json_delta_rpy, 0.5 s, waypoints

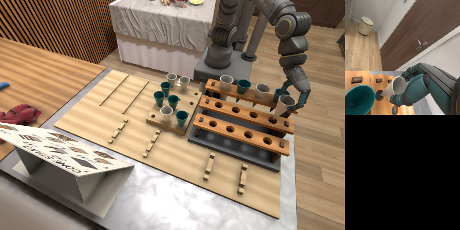R 457 286 246, 0 -1 -100, 77 64 -1, 40, tips 13 11 105, 18 64 105, 3 63 106. Base. Camera 955 96 636, -59 -24 -77, -39 92 1

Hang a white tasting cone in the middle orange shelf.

{"arm": {"position": {"x": -1.2, "y": -0.5, "z": -57.2}, "rotation": {"roll": 0.2, "pitch": -0.3, "yaw": 0.1}, "grip": 0.31, "thumb": {"thumb_x": 0.3, "thumb_y": 11.8, "thumb_z": -1.2}, "index": {"index_x": -0.4, "index_y": -6.9, "index_z": -1.0}, "middle": {"middle_x": 0.3, "middle_y": -5.0, "middle_z": -1.1}}, "base": {"forward": 0.1, "left": 0.0, "turn_left": 0.0}}
